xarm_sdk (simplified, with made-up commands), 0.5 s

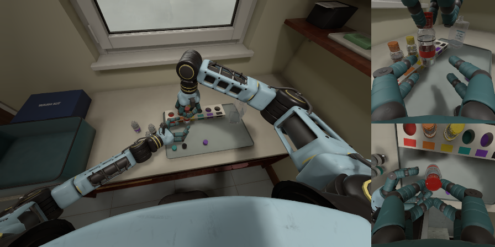R 465 -72 173, -1 0 -100, 15 -99 0, 17, tips 18 -16 130, 19 17 130, -19 5 126, -19 -5 126. L 448 -40 97, 56 -80 -21, -82 -58 1, 52, tips 18 34 131, 19 -34 131, -19 -34 131, -19 34 131. Base. Head -8 56. Camera 124 -10 604, 55 -8 -83, -14 -99 0
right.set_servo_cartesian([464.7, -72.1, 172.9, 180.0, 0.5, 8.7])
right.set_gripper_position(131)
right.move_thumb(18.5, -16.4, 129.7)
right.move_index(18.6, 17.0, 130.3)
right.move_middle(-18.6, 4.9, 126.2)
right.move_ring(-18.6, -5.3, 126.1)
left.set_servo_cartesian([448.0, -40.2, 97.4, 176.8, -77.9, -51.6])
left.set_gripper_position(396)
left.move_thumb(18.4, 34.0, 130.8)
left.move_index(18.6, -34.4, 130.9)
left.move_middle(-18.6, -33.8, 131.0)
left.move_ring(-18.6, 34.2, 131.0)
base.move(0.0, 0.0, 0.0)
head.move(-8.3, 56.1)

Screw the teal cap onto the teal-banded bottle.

right.set_servo_cartesian([539.2, -3.8, 193.4, 180.8, -0.1, -12.2])
right.set_gripper_position(21)
right.move_thumb(19.1, 5.8, 119.1)
right.move_index(18.6, -17.0, 110.3)
right.move_middle(-18.6, -15.1, 113.9)
right.move_ring(-18.6, 15.3, 113.0)
left.set_servo_cartesian([421.4, 74.2, 151.1, 177.1, -79.4, -48.4])
left.set_gripper_position(395)
left.move_thumb(18.4, 34.1, 130.9)
left.move_index(18.6, -33.9, 131.2)
left.move_ring(-18.6, 33.8, 131.4)
base.move(-0.2, -0.2, 0.0)
